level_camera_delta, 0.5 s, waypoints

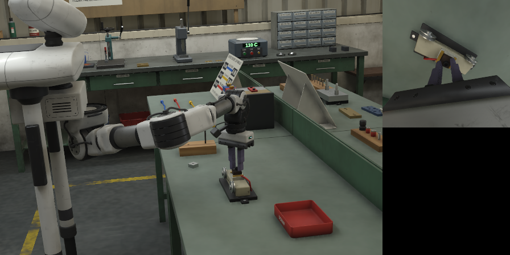R 119 590 1628, -1 100 0, -76 0 65, 21. Base. Camera 675, -1 27 96, 100 5 0

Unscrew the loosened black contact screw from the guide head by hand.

R500499500500639500500 B500500500
